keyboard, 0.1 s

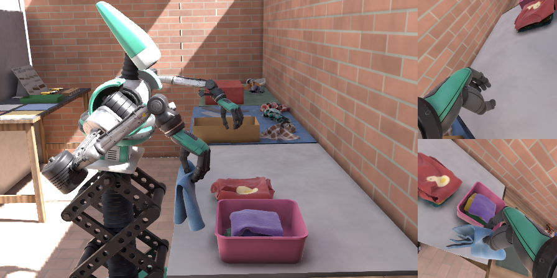R -48 398 1066, -8 100 0, 99 8 -8, 3, tips 8 32 124, 21 48 125, 9 52 127, -12 47 122, -28 49 109. L 95 459 1880, 10 99 -9, -73 14 66, 33, tips 15 -23 124, 21 -70 125, 4 -71 126, -13 -71 122, -28 -73 109. Base. Camera 600, -1 27 96, 100 2 0

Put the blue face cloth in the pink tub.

R> d6 f5 s1 j1 x3
